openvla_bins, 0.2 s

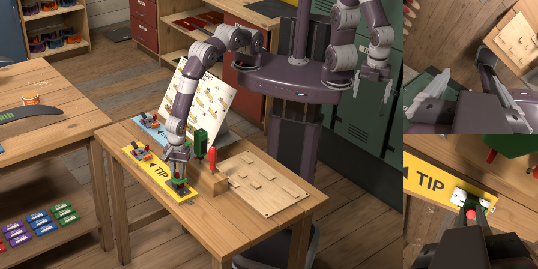R -94 153 2079, 0 84 55, 96 16 -25, 24. L 596 -136 1885, 0 84 55, -92 -21 33, 94. Base. Camera 1346, 0 -84 -55

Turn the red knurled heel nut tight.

128 128 128 129 97 108 105 128 128 128 128 128 128 255 128 128 128
